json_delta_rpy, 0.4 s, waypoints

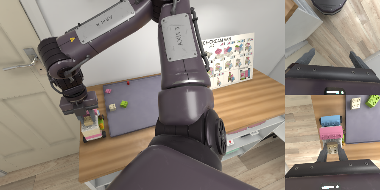R 425 -255 119, 0 0 -100, -71 -70 0, 30. L 504 90 140, 0 0 -100, 0 100 0, 110. Base. Head -63 43. Camera 93 -75 545, 33 -65 -69, -89 -45 0

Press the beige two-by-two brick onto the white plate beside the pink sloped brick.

{"right": {"position": {"x": -1.9, "y": 0.5, "z": -9.0}, "grip": 0.00}, "left": {"position": {"x": -0.5, "y": 0.2, "z": 0.1}, "rotation": {"roll": 0.0, "pitch": 0.1, "yaw": 0.0}}, "base": {"forward": -0.1, "left": 0.0, "turn_left": 0.0}}
